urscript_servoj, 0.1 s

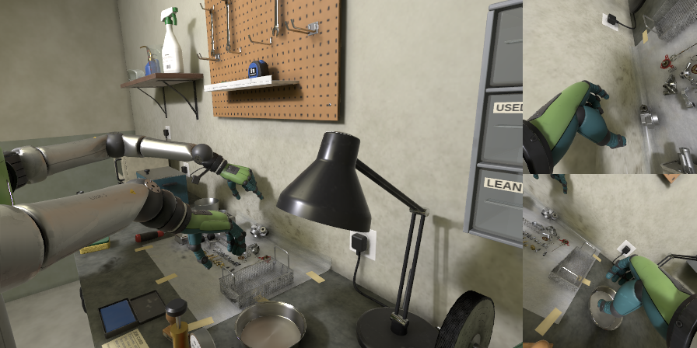R joints 107 63 -110 124 50 -49 63, 542 -199 182, 24 9 -97, 93 27 25, 45, tips 15 16 124, 21 76 126, 4 77 125, -13 77 121, -27 80 109. L joints 96 40 -102 77 75 -33 -12, 749 209 166, 47 22 -86, -60 79 -13, 58, tips 15 3 124, 15 -96 125, 6 -44 74, -10 -40 66, -22 -39 59. Camera 418 -795 496, 35 91 -23, 93 -36 -4
servoj([1.8750, 1.1032, -1.9112, 2.1664, 0.8703, -0.8548, 1.1045]) # right
rq_move(134) # right
set_thumb([0.015, 0.016, 0.124]) # right
set_index([0.021, 0.076, 0.126]) # right
set_middle([0.004, 0.077, 0.125]) # right
set_ring([-0.013, 0.077, 0.121]) # right
set_little([-0.027, 0.080, 0.109]) # right
servoj([1.6775, 0.7028, -1.7832, 1.3521, 1.3158, -0.5741, -0.2138]) # left
rq_move(102) # left
set_thumb([0.015, 0.003, 0.124]) # left
set_index([0.015, -0.096, 0.125]) # left
set_middle([0.006, -0.044, 0.074]) # left
set_ring([-0.010, -0.040, 0.066]) # left
set_little([-0.022, -0.039, 0.059]) # left

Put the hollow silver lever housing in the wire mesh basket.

servoj([1.9401, 1.2527, -1.9024, 2.1823, 1.0242, -0.8359, 0.9022]) # right
set_middle([0.005, 0.077, 0.125]) # right
set_little([-0.028, 0.080, 0.109]) # right
servoj([1.5924, 0.6535, -1.7753, 1.2361, 1.3623, -0.4915, -0.3542]) # left
rq_move(101) # left
set_little([-0.021, -0.039, 0.059]) # left
